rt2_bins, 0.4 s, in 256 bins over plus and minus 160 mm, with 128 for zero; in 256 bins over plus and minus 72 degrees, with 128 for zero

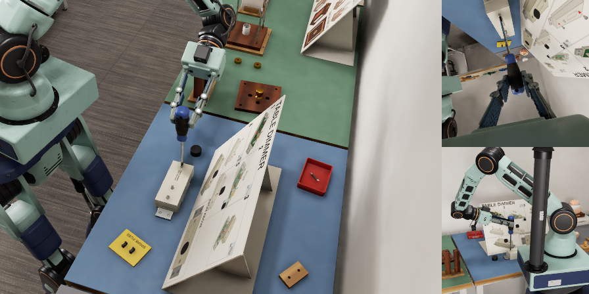R 367 150 1063, 18 -92 -36, 98 19 0, 32. Base. Camera 710 -442 1750, -25 61 -76, 89 46 7

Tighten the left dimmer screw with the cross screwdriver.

0 128 127 131 160 134 128 255 128 128 128
